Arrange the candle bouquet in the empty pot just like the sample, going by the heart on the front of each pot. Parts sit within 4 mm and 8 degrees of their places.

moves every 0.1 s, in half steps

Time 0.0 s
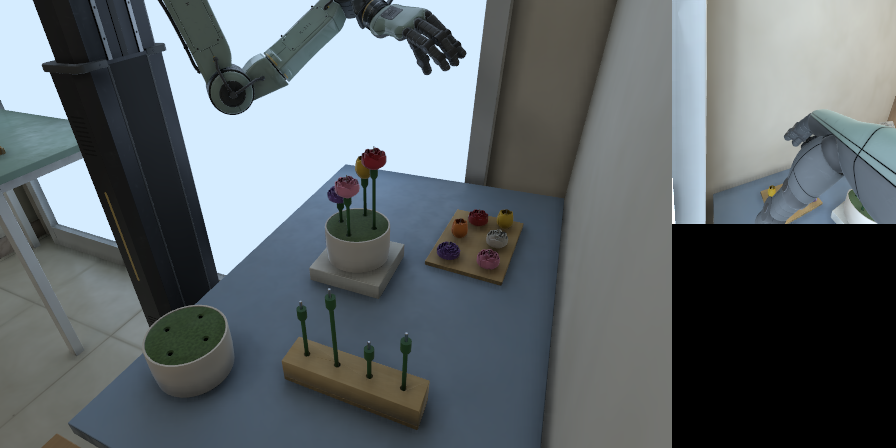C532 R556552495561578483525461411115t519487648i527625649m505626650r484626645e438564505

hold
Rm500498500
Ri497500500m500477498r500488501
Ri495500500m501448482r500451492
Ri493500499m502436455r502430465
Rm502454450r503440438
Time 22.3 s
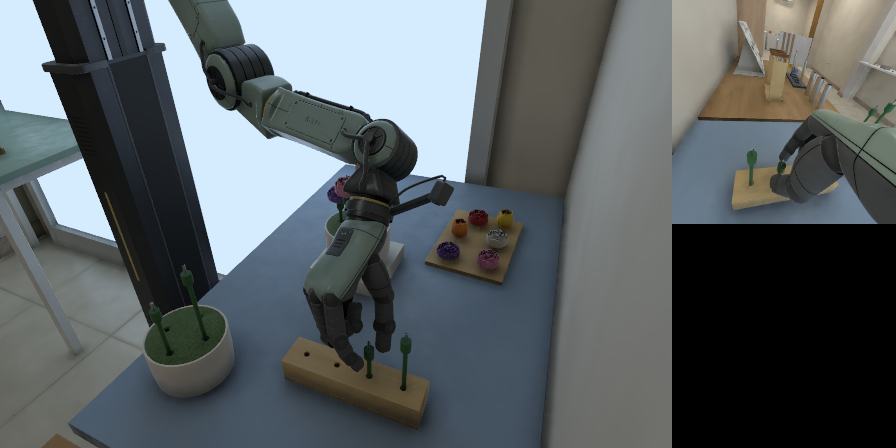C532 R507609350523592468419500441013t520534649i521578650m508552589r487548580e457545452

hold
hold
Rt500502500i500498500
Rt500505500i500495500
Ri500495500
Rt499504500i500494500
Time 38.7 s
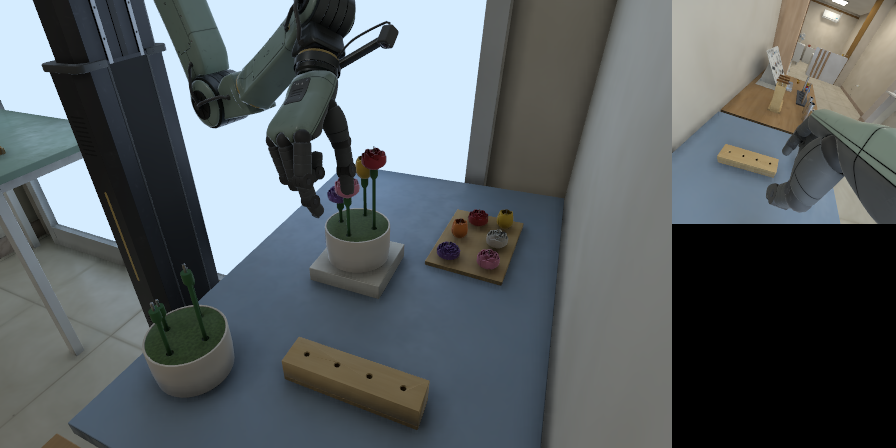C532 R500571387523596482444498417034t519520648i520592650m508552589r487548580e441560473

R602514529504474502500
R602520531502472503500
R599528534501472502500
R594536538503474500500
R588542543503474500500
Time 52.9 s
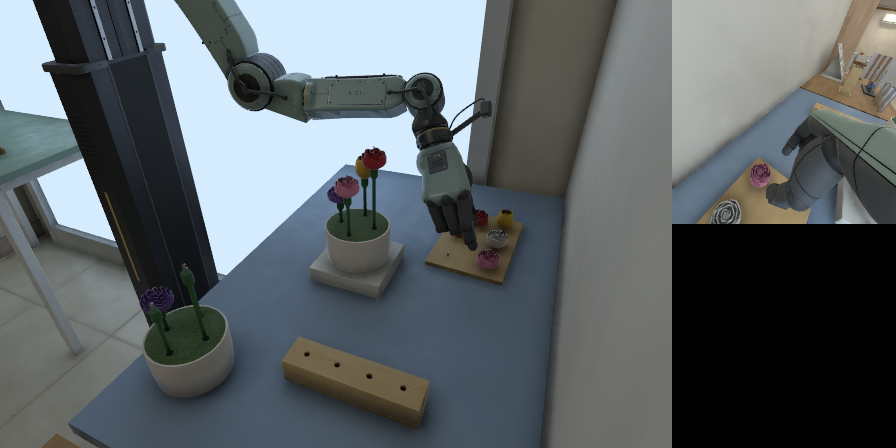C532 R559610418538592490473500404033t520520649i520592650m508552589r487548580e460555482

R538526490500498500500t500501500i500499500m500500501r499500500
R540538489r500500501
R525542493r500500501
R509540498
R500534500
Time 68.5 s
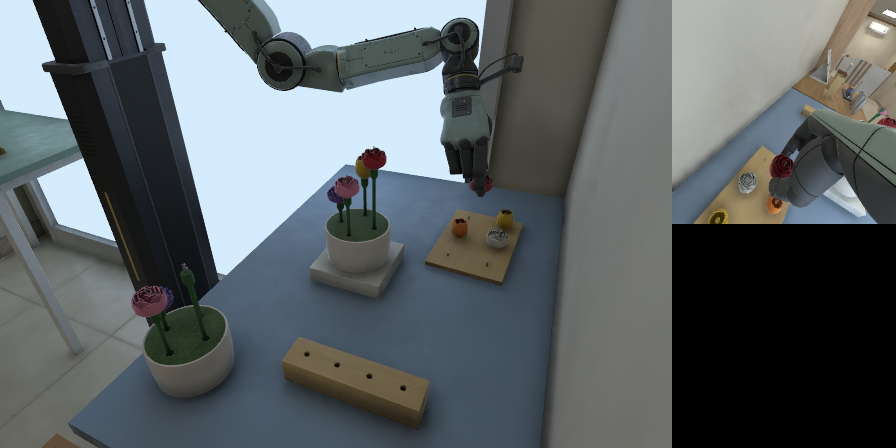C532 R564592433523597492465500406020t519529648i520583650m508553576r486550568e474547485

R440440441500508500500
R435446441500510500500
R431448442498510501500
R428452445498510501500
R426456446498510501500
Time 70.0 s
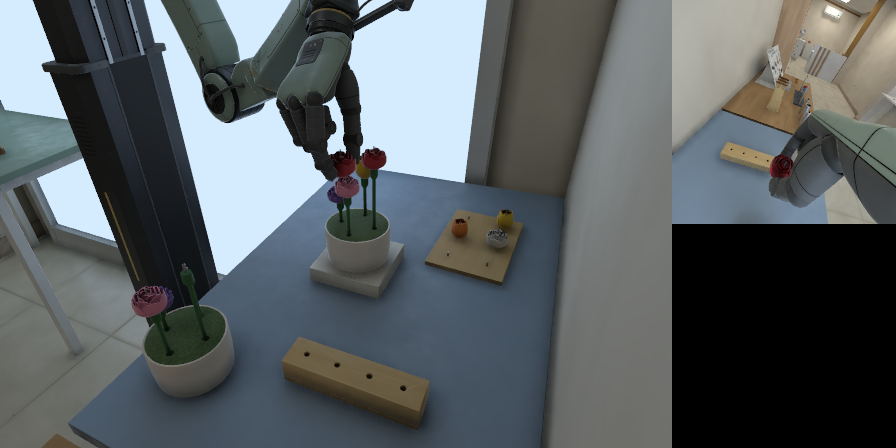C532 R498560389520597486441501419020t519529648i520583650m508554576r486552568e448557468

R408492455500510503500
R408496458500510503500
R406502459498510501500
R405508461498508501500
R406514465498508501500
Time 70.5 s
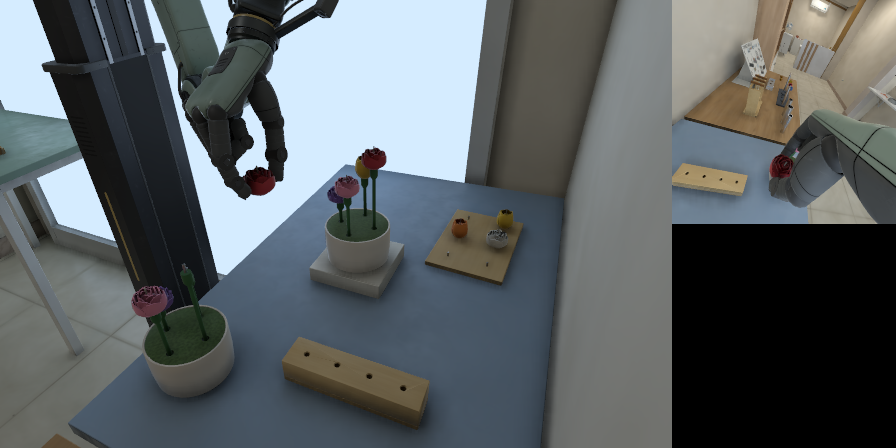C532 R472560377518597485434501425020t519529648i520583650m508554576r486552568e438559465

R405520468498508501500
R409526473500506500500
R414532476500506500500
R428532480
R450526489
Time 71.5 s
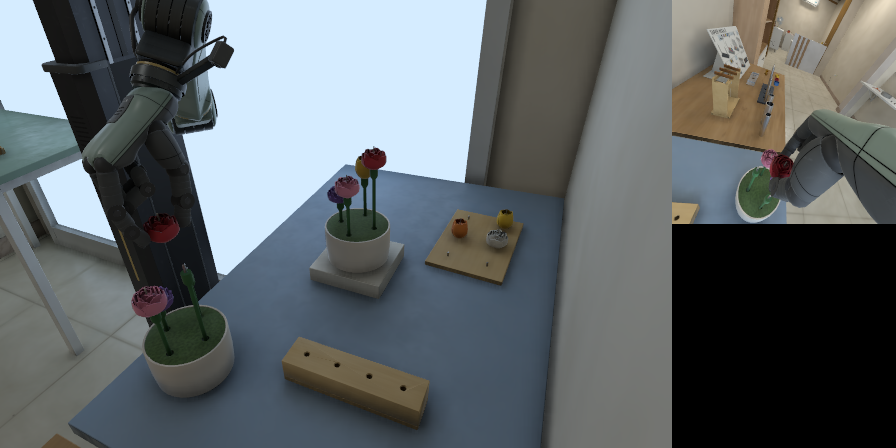C532 R443570369517597484430501429020t519529648i520583650m508554576r486552568e425563470

R505502496
R518504483
R530510474
R530518471
R523524477498500501500
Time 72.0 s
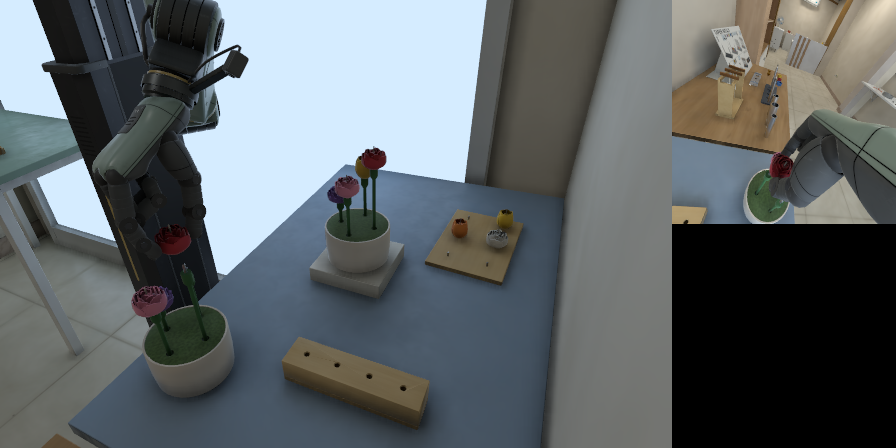C532 R448572364517597484430501429020t519529648i520583650m508554576r486552568e427561466

R511524488
R503524498
R500522500
R499518498
hold
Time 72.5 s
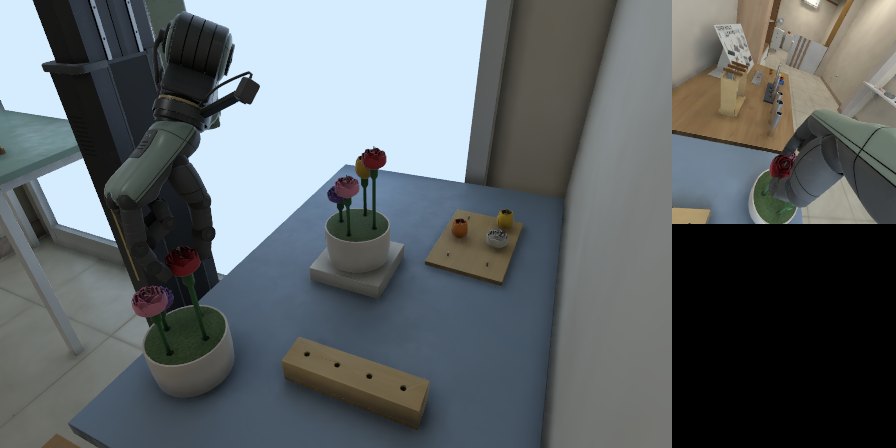C532 R450579362517597483430500429020t519529648i520583650m508554576r486552568e427562467

R500502500
hold
hold
hold
hold
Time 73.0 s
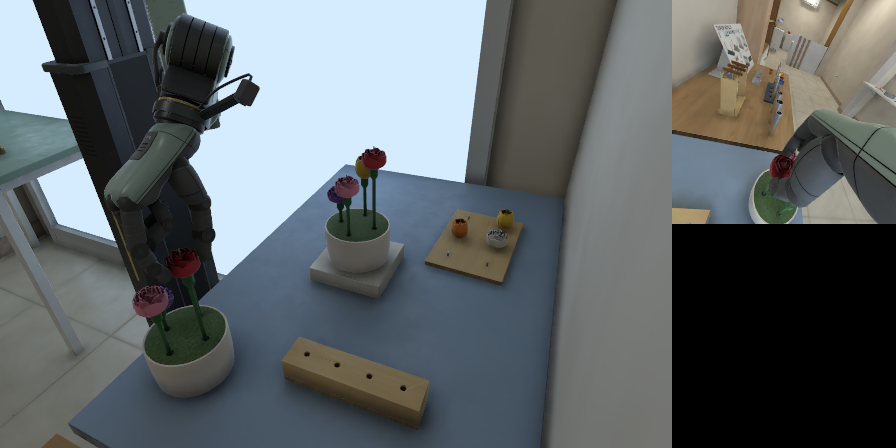C532 R450579362517597483430500429020t519529648i520583650m508554576r486552568e427562468

hold
hold
hold
hold
hold
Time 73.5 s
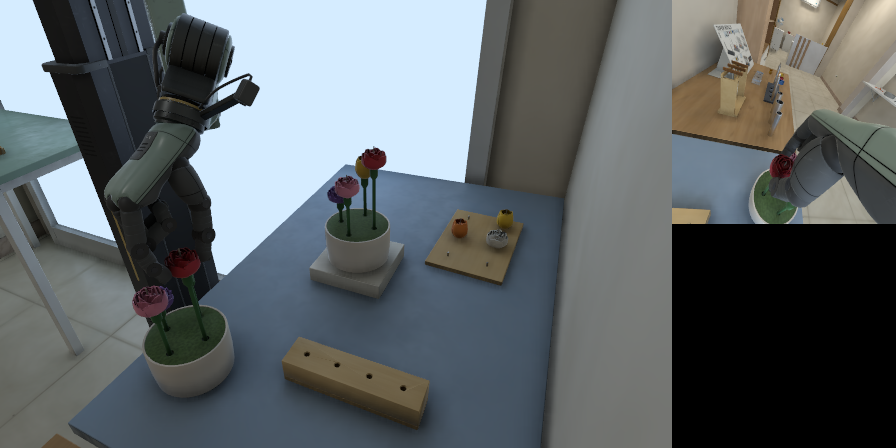C532 R450579362517597483430500429020t519529648i520583650m508554576r486552568e427562468

hold
hold
hold
hold
hold
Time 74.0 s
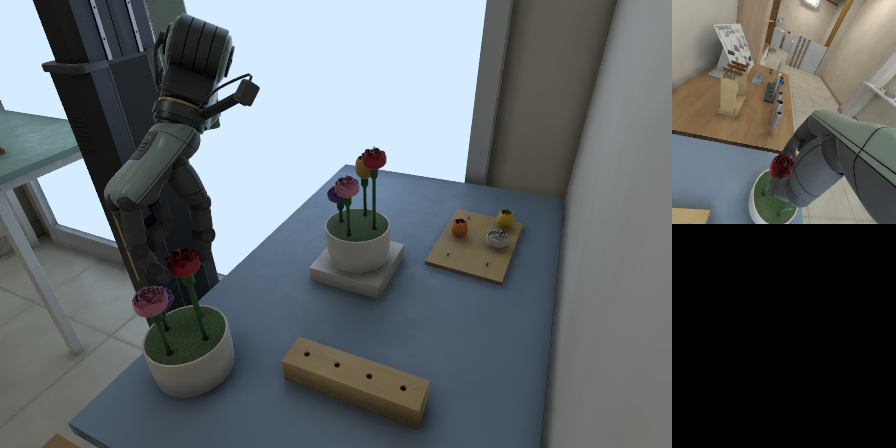C532 R450579362517597483430500429020t519529648i520583650m508554576r486552568e427562468

hold
hold
hold
hold
R500502500t501508498i501491498
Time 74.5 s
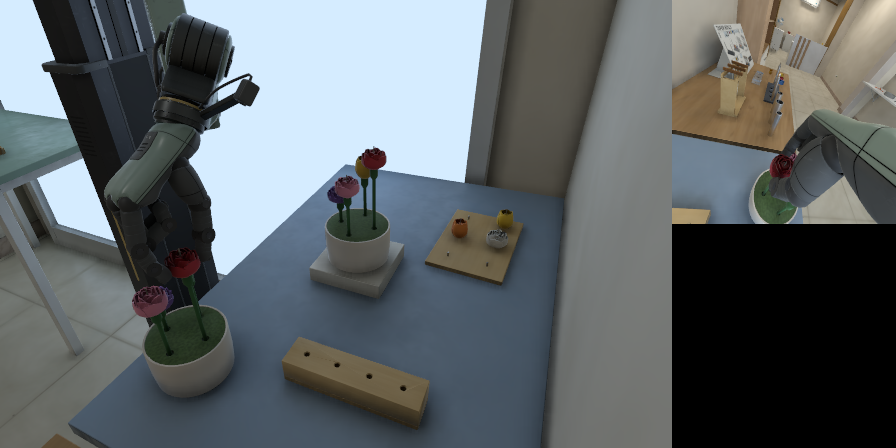C532 R450579362517597483430500429020t519529648i520583650m508554576r486552568e427562468

R500504500t500503500i500497500
R500502500t500499500i500501500
hold
Rt500499500i500501500
Ri500501500
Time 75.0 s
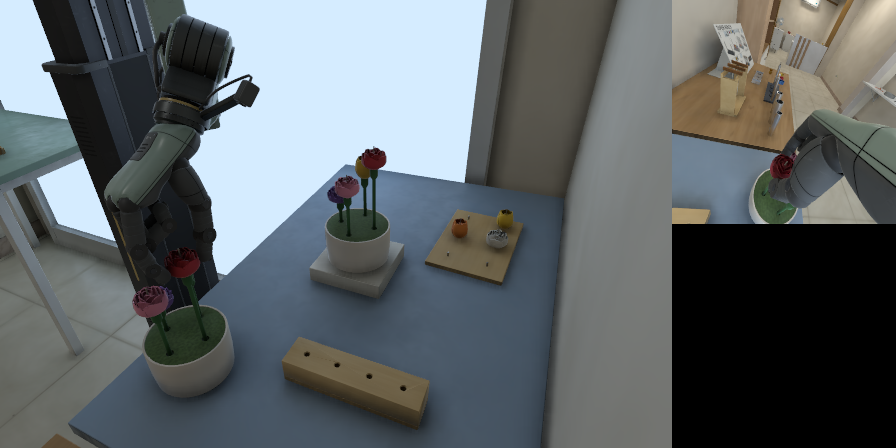C532 R450579362517597483430500429023t519527648i520584650m508554576r486552568e427562468

Rt500497500i500503500
R500496500t500493500i500507500m500499504r500498503
R500484500t500494500i500506500m500499507r500497507
R503470500m500500507r500497508
R510460503t500499500m500500507r500498507
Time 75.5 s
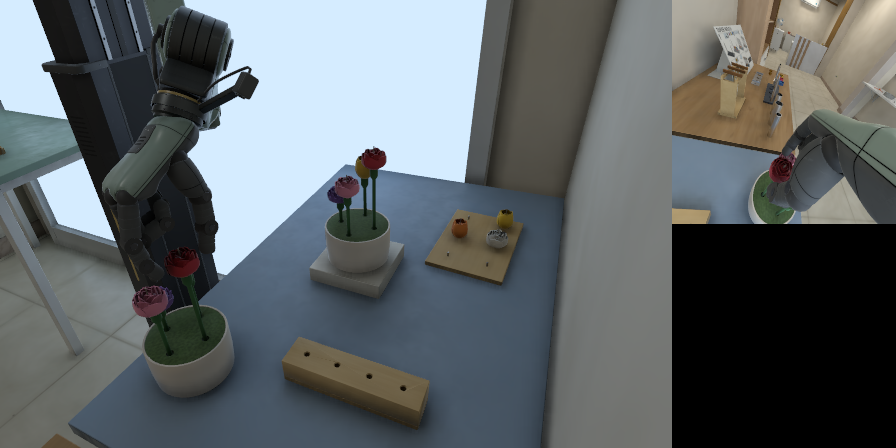C532 R450576362517597483430500429032t519521648i520591650m508553582r487549574e428561466

R522456505m500500507r500499505
R546464512500496500500
R567476520500494500500r500500502
R582492526500492500500m500500501
R593502531499490498500
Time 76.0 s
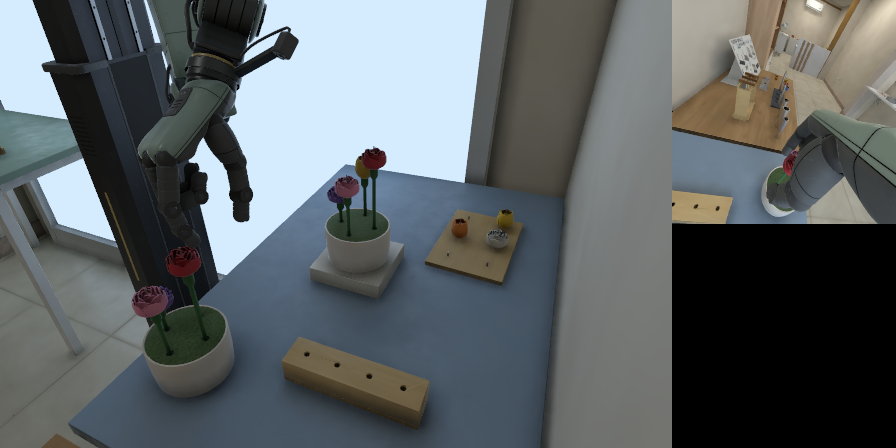C532 R464568366517597483433499426033t519521648i520592650m508553589r487548579e434559464

R597508532500488497500
R597514535500488497500
R595518536500488497500
R594520538499486498500
R591522537498484497500
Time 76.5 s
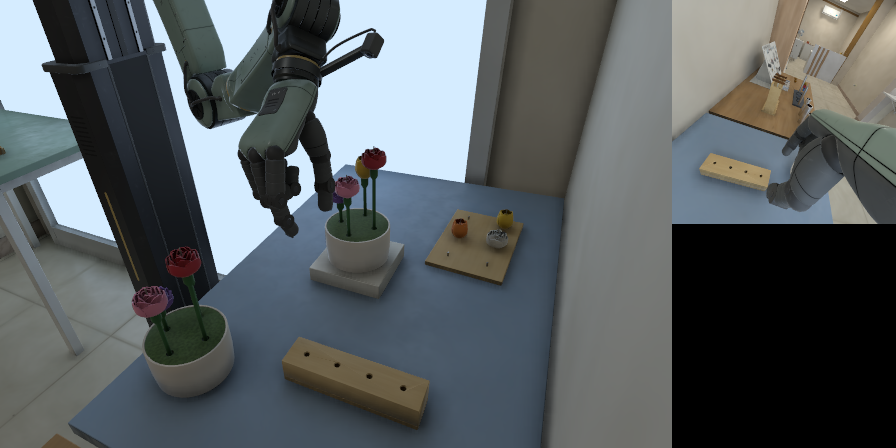C532 R492572376520597485442499418033t519521648i520592650m508553589r487548579e442558468

R591524540499484496500
R589526541500484497500
R588528543500484497500
R587528546499484496500
R586530547499484496500
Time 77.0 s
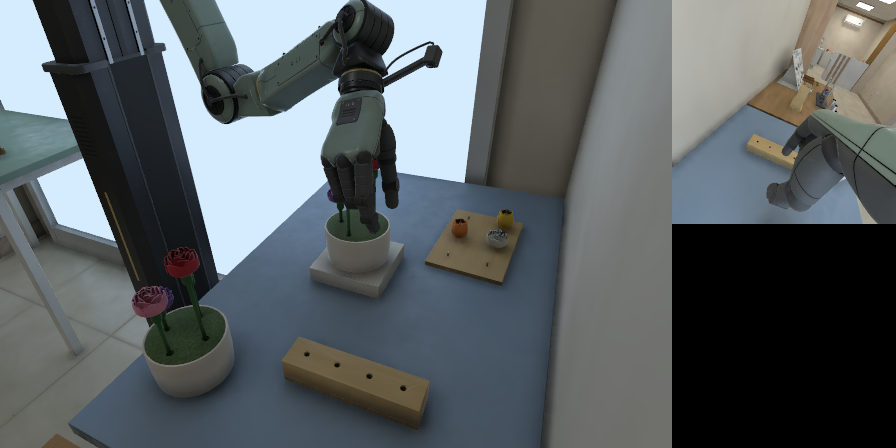C532 R517579388524596487455499411033t519521648i520592650m508553589r487548579e448558472

R584530548499484496500
R583530549499484496500
R581532553500484497500
R579534555500484497500
R577534559499484496500
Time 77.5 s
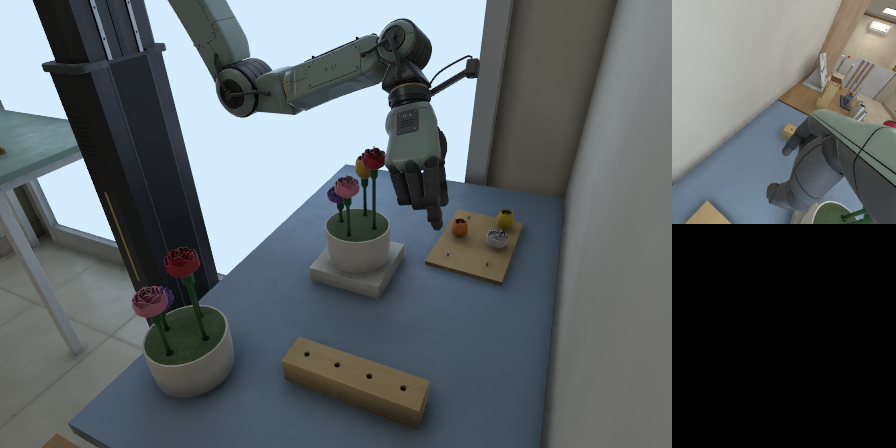C532 R541588403528595490469500405033t519521648i520592650m508553589r487548579e455556476

R574534561499484496500
R571534564500486497500
R569534565500486497500
R566534567500486497500
R560536572500488497500
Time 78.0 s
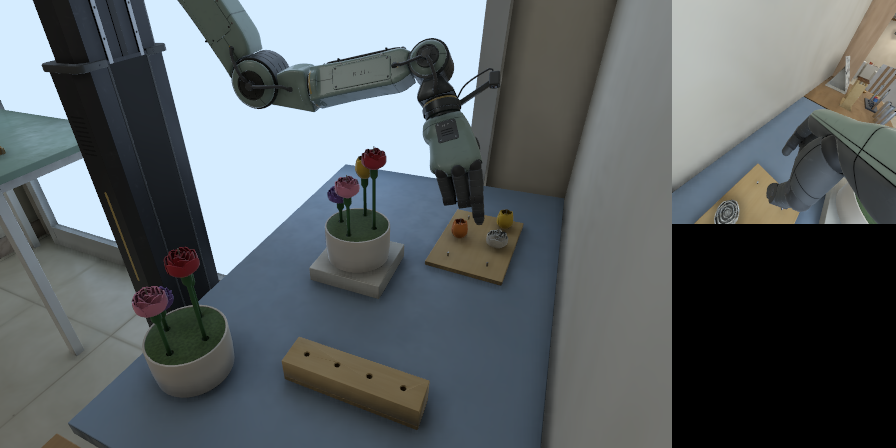C532 R561598421531595494482500402033t519521648i520592650m508553589r487548579e463553482

R557534578500488497500
R551534580500488497500
R544532580500492497500
R535530577500494497500
R522522559
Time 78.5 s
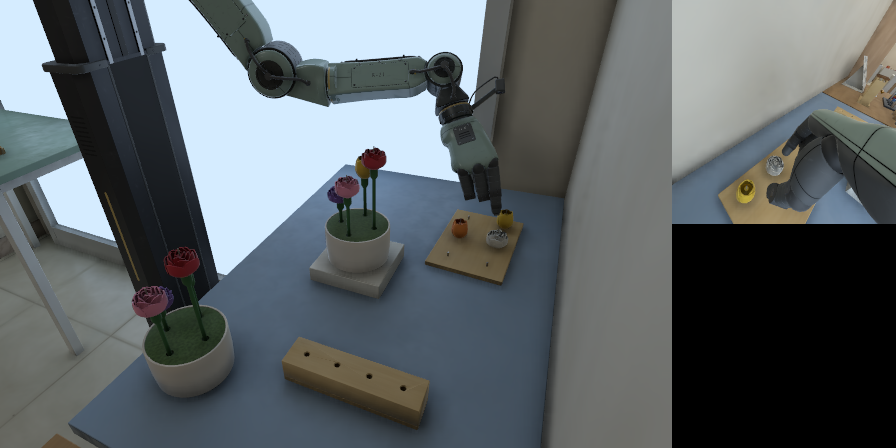C532 R575608443534594496491499400033t519521648i520592650m508553589r487548579e469550489

R511514540502498499500
R507506518
hold
R500498500
hold
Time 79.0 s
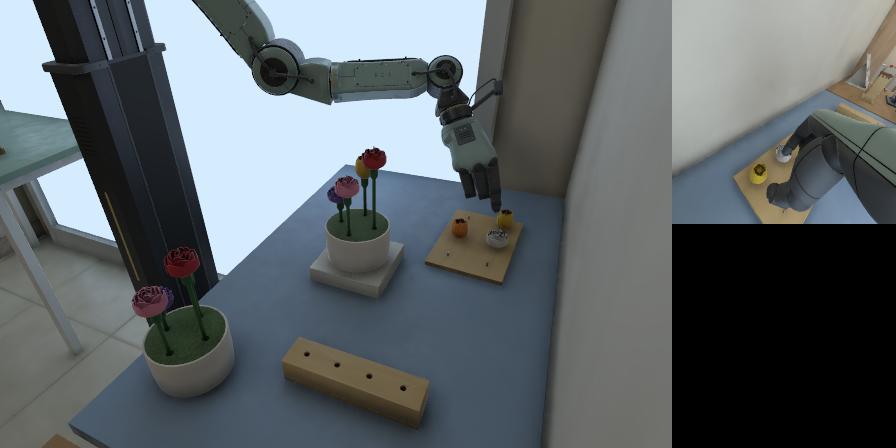C532 R576610449534594497492500400033t519521648i520592650m508553589r487548579e470550491

R500500500
hold
R507502499t500503500i500497500
R520506499i500496500
R532516498t500501500i500499500
R534528498t500501500i500498500
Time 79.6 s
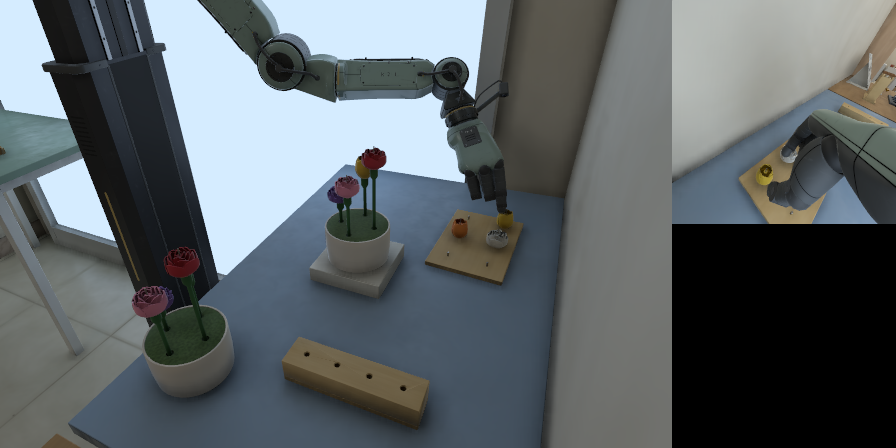C532 R580612449534594497492500400029t519523649i520589650m508553589r487548579e475547490

R532536498t500505499i500494499m500500499r500500499
R520540499t500501500i500499500m500500501r500500501
R507538499
R500532500r500500501
R500522500
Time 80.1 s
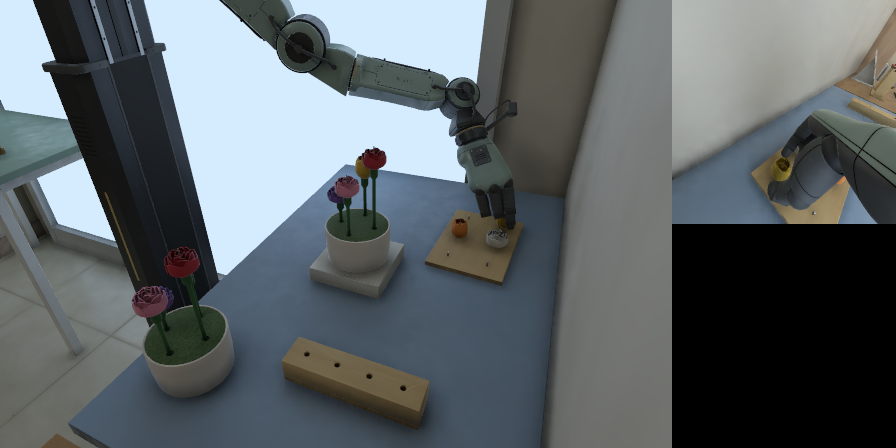C532 R585622448534594497492500400027t519524648i520588650m508553590r487548580e484538489

R500512500
hold
hold
Ri499499500
Rt500504500i500496500
Rt500505500i500494500
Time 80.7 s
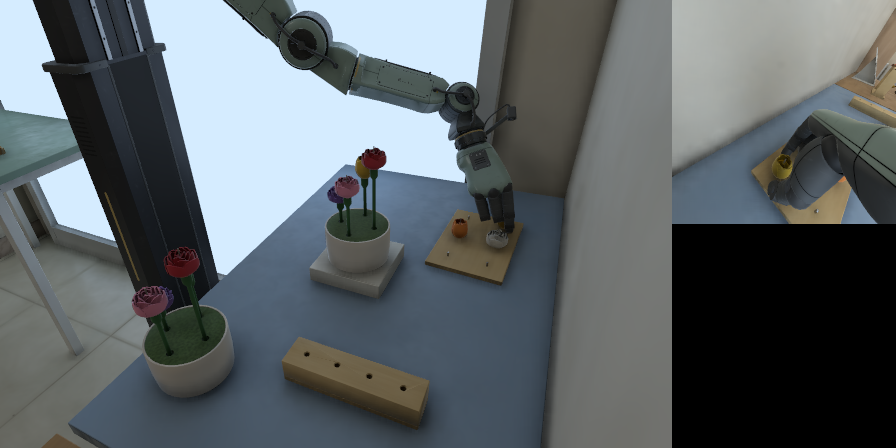C532 R585623448534594497492500400025t519526649i520586650m508553590r487548580e485537489

Rt500505500
Rt500504500i500494500
Rt500503500i501494500
Rt500504500i501494500
Rt500504500i500499499
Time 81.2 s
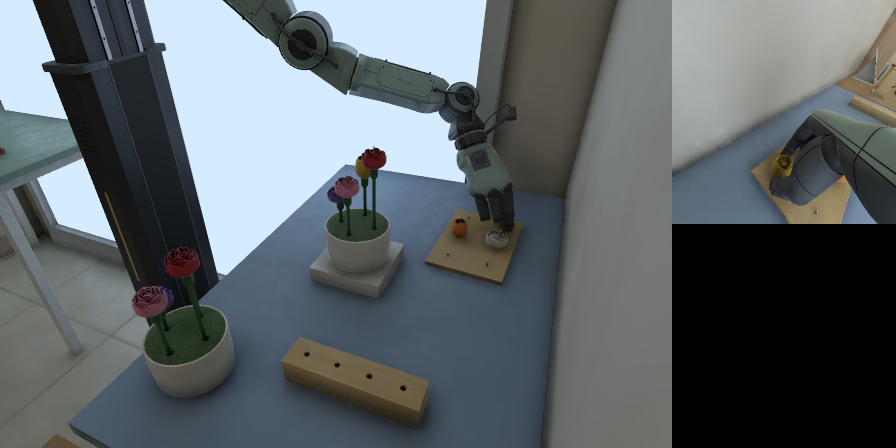C532 R585623448534594497492500400017t519531649i520580651m508553590r487548580e485537489

Rt500502500i500495499r500500499
Rt501507498i501490497m500500497r500501497
Rt501511497i502485497m500499496r500500496
R500488500t501512497r500500496
R500470500m500500496r500500497
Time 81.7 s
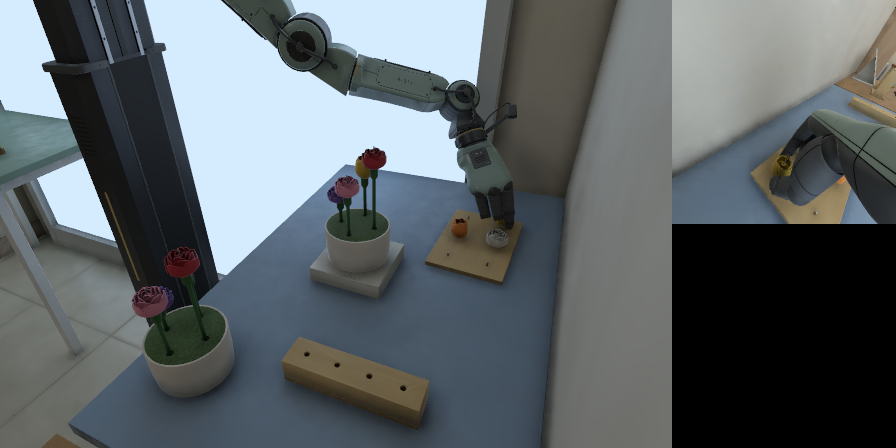C532 R585622448534594497492500400015t519531648i520578650m508552586r487548576e485538489

R496452498m500500496r500500497
R491436495500502500500m500500496r500500497
R487424490500504500500m500500496r500501497
R479420483500506500500m500500496r500501497
R467420478500506500500
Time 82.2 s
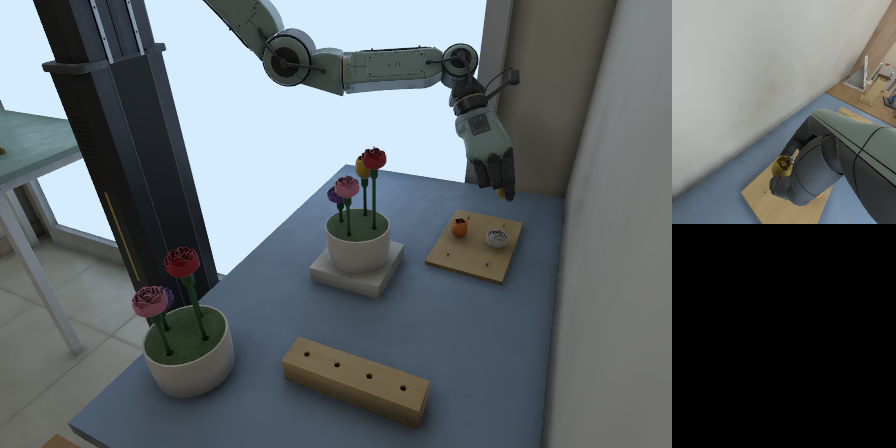C532 R581602445534594496489500401015t519531648i520578650m509553580r486549571e476545489

R458420472498508501500m500500497r500501497
R451424467500510503500
R443428461501510502500t502513497m500501498r500501498
R438432457500510500500
R431438455498512501500m500501498r500501499
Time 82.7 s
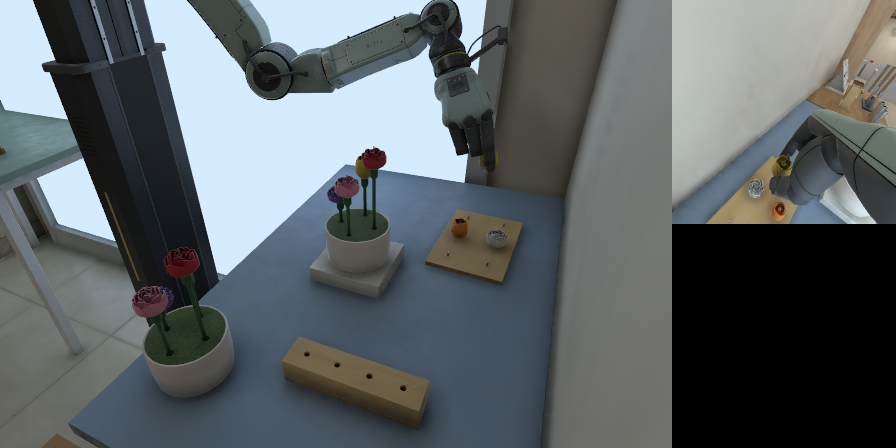C532 R566581435534594493480500402015t520531648i520578650m509553577r486551568e468551487

R428442455498512501500
R426446452500512500500
R423452451501514502500
R420456451500514503500
R417462451498514501500
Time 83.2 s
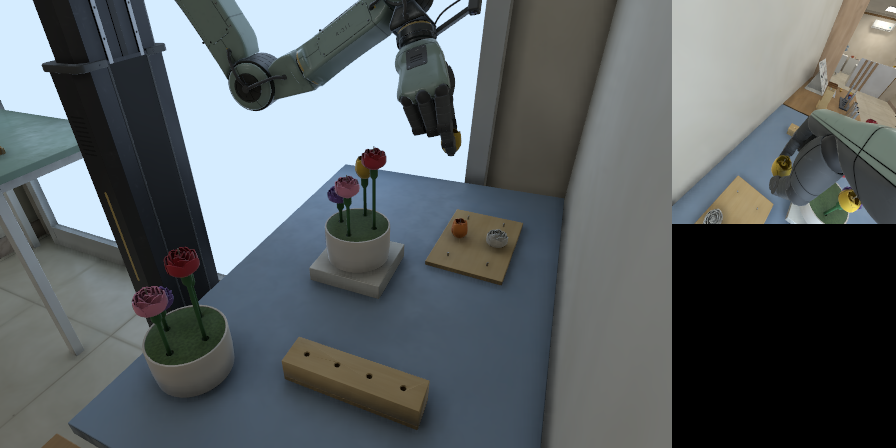C532 R544567422533594489468500405016t520531648i520578650m509554575r486551568e460555483

R416466449498514501500
R415470450500514503500
R415472450500516503500
R412476450498516501500
R410482451498514501500
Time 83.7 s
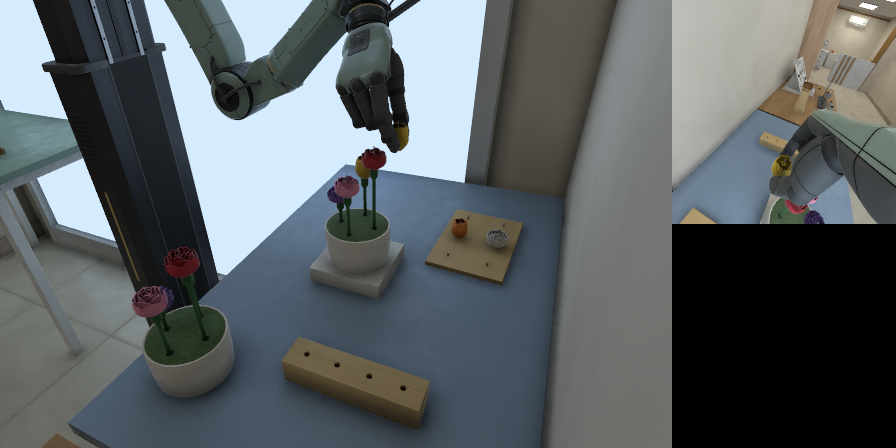C532 R520559409531594485456500410016t520531648i520578650m509554575r486551568e451558479

R409486453500514500500
R409488453500514500500
R410492454500514503500
R410498457500514503500
R408504458498514501500
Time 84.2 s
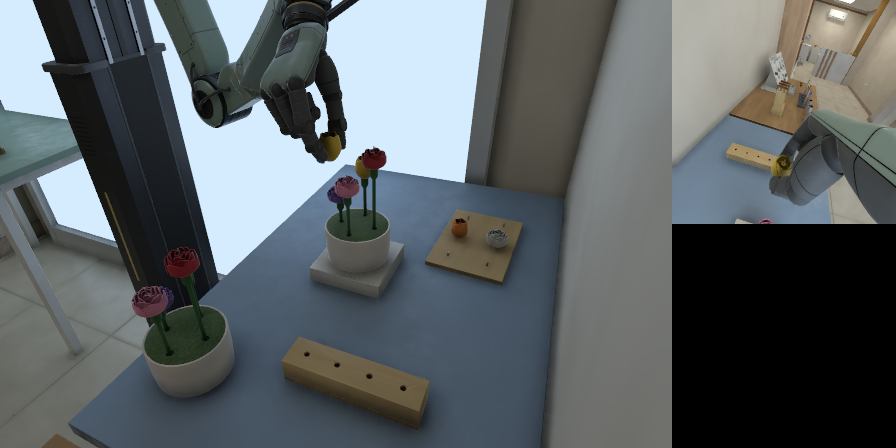C532 R494557396529594481445500416016t520531648i520578650m509554575r486551568e441561476

R405508461498514501500
R405512461498514501500
R406518465498512501500
R407524467498512501500
R407530469500510503500
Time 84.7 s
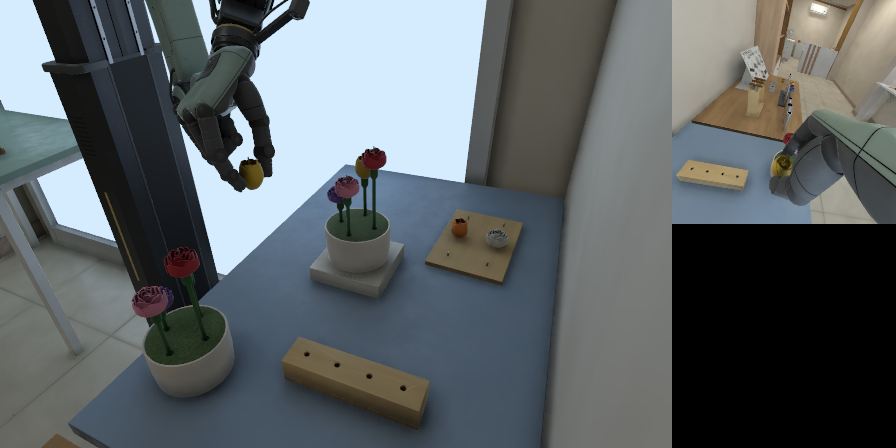C532 R467563386526594478436500423016t520531648i520578650m509554575r486551568e429564478

R409536475501510502500
R411540479500510500500
R415546480498508501500
R422550485498508501500
R435546493498506501500
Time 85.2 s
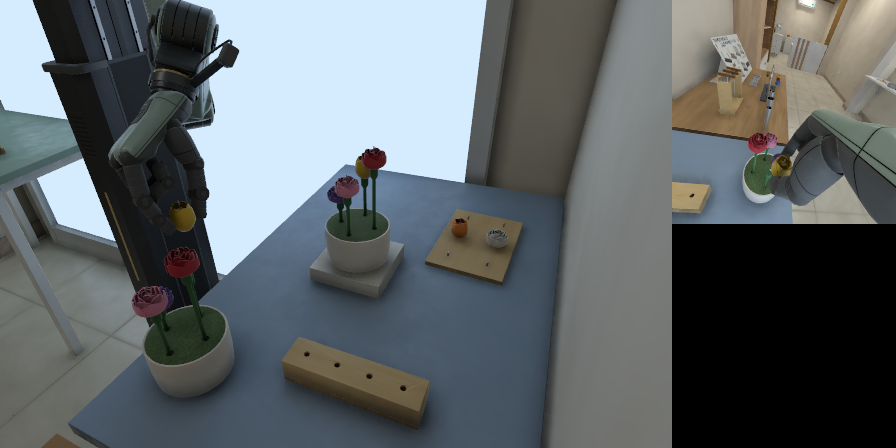C532 R443575381525594477430501428016t520531648i520578650m509554575r486551568e419566486

R456536496
R475522497
R489510499
hold
hold
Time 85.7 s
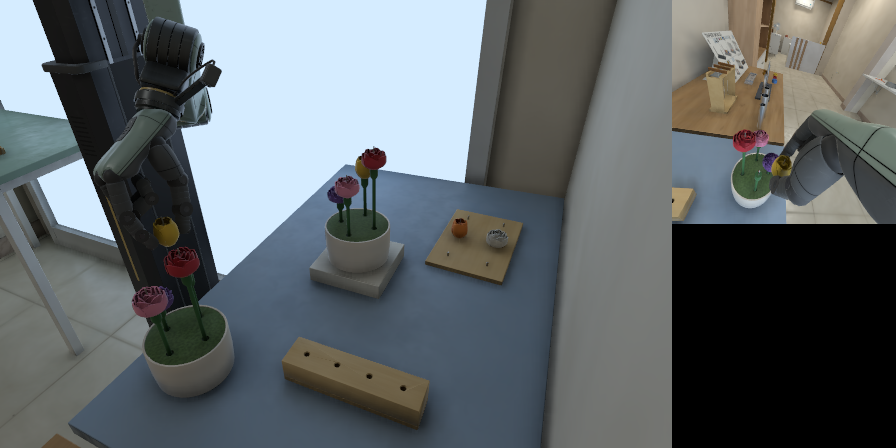C532 R438579380524594476430500429016t520531648i520578650m509554575r486551568e417567490

R516502488
R528508475
R530518471
R524526476
R514524486
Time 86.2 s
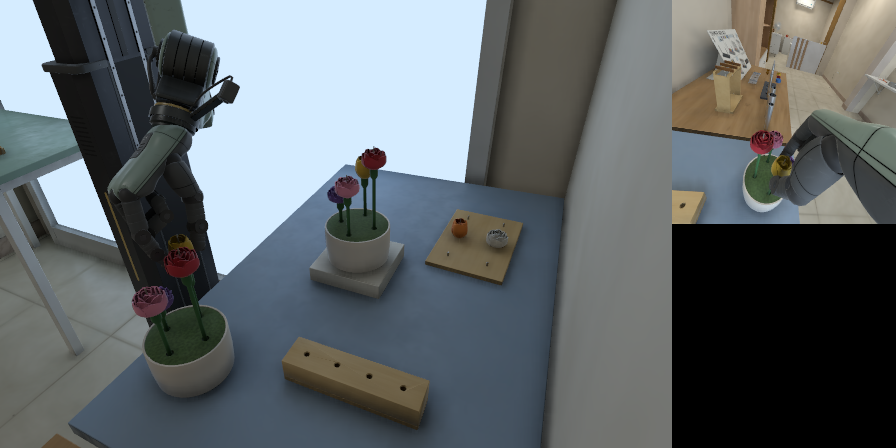C532 R445584374524594476430500429016t520531648i520578650m509554575r486551568e419566485

R502522496
R498522501
R500522500
R500512497
hold
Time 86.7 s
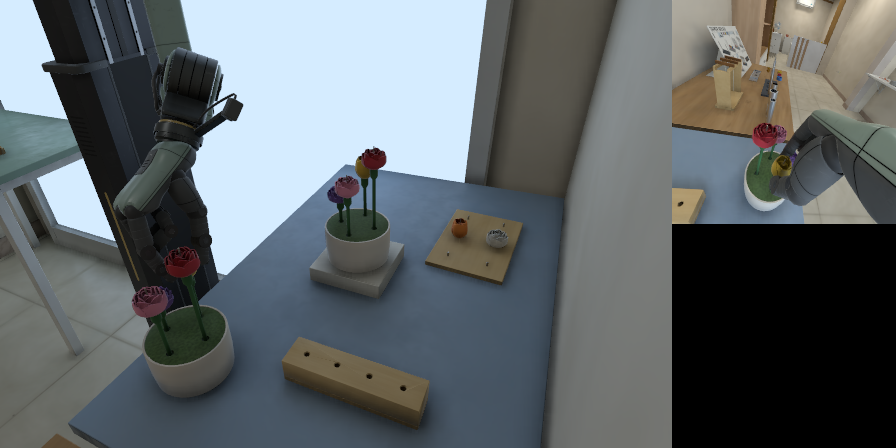C532 R445588374524594476430500429016t520531648i520578650m509554575r486551568e418566487

hold
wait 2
Rt501509498i501490497
Rt500503499i500497499
Rt500499500i500501500
hold
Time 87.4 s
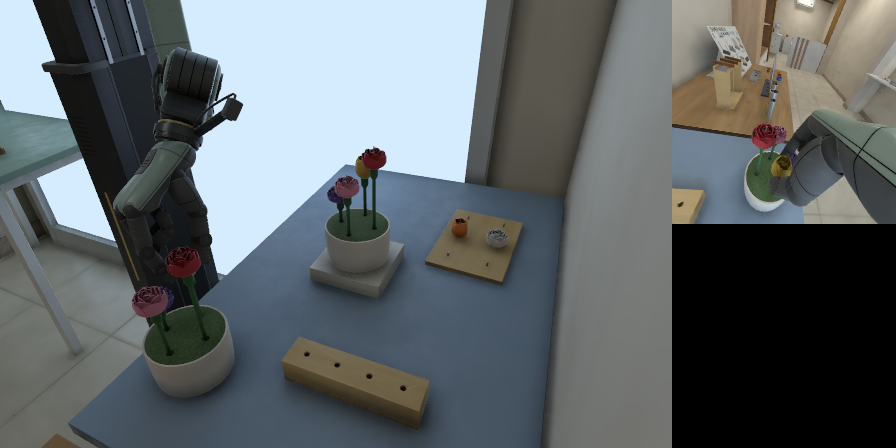C532 R445588374524594476430500429017t519530648i520579650m509554575r486551568e418566486

Ri500501500
Rt500499500
Rt500497500i499503500
Rt500493500i499508500m500499504r500499503
Rt500493500i499508499m500499507r500498507
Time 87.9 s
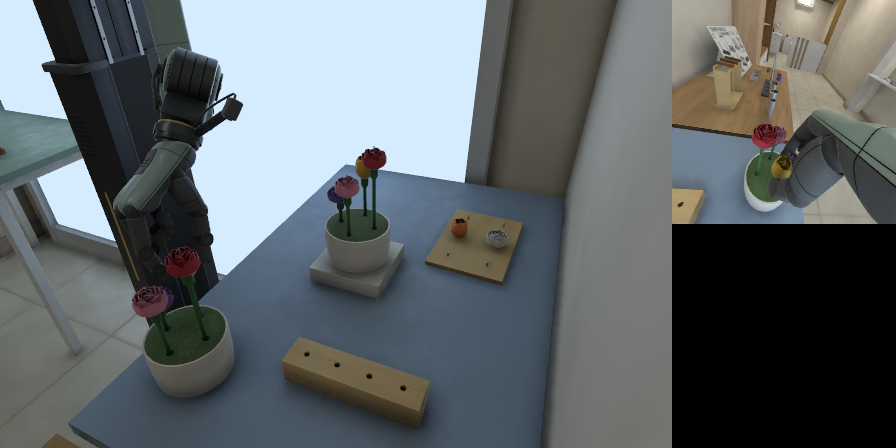C532 R445588374524594476430500429023t519527649i520583651m509553576r486551568e418566486

Rt500496500m499501508r500497508
Rt500499500m499500507r500498508
Rt500501500m500500507
R500498500m500500503r500500503
R500486500i500499500m500500503
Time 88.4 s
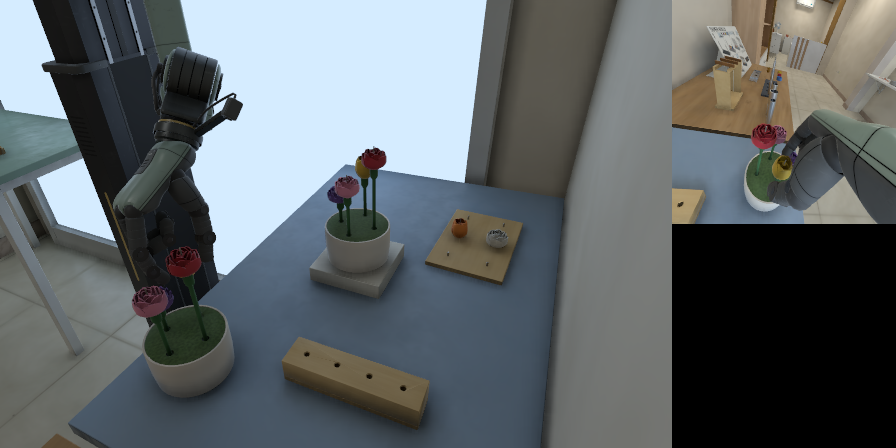C532 R445588374524594476430500429029t519523649i519589649m508553587r487548579e418566486

R500470500r500500501
R501448502
R500428503m500500501
R498414504m500500501
R496406508500500500500
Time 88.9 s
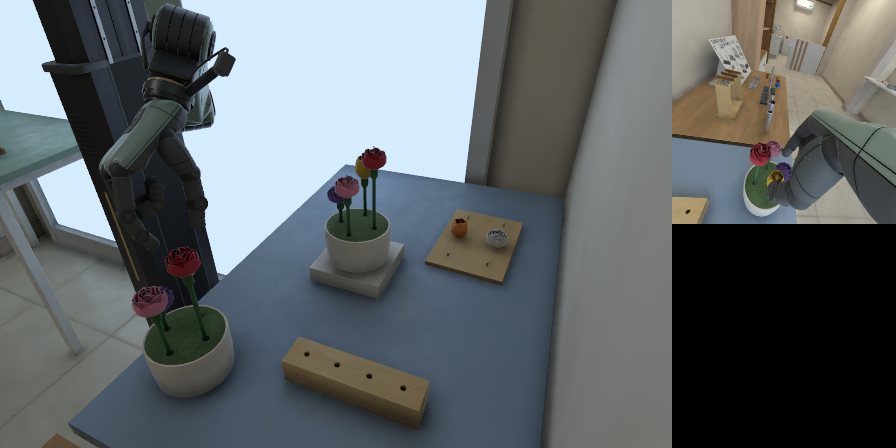C532 R444572374524594476430500429028t519524649i519589650m508552589r487548579e421565480

R495412517
R492424525
R488454533
R484490541
R483524546
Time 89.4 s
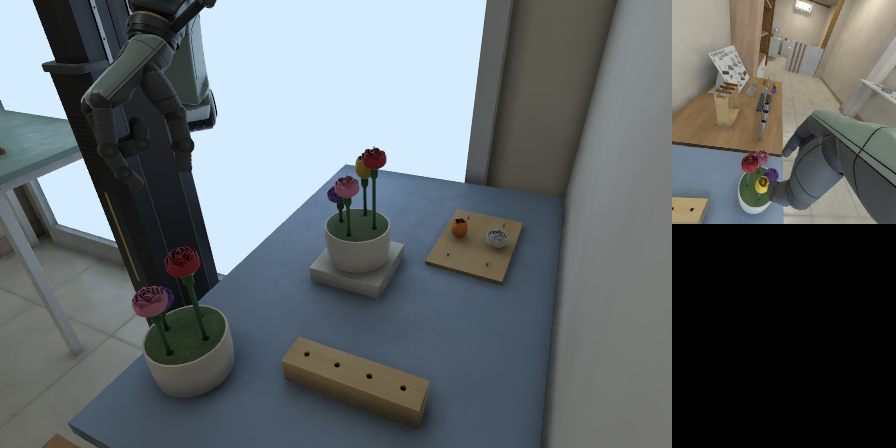C532 R442556382524594475430499429028t519524649i519589650m508552589r487548579e422565477

R483546546
R486546537
R490534523
R496518508
R500506500
